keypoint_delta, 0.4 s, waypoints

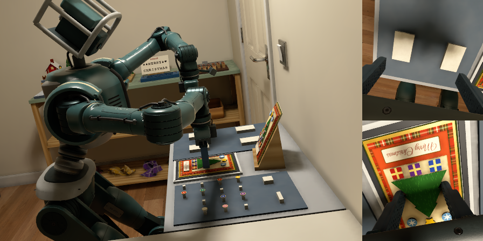R 1 510 1174, -1 100 1, 0 -1 100, 58. L -11 413 1408, -1 100 0, 0 0 -100, 110. Base. Camera 535, -4 30 95, 99 15 0

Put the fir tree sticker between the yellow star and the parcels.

R500500500500500485500499515 L500500500 B500500500
